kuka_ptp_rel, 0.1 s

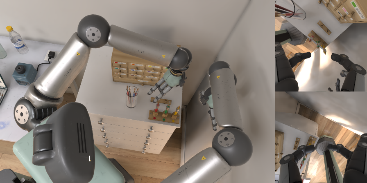R joints 120 14 -128 70 -75 36 -105, 636 -173 211, -2 -5 -100, -41 -91 5, 31, tips 0 -25 129, 23 102 130, 0 23 131, -23 102 129. L joints 131 0 -129 82 -57 45 -24, 574 5 251, 1 -1 -100, 97 -26 1, 50, tips 0 35 130, 23 -102 129, 0 -33 131, -23 -103 129. Torso joints 713. Base. Camera 86 -195 1125, 37 30 -88, 70 -71 5

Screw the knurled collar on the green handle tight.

R: GRIP(31.3)
L: PTP_REL {A1 1.30, A2 -0.25, A3 -1.21, A4 -1.15, A5 0.03, A6 2.11, A7 -1.25}
L: GRIP(49.8)
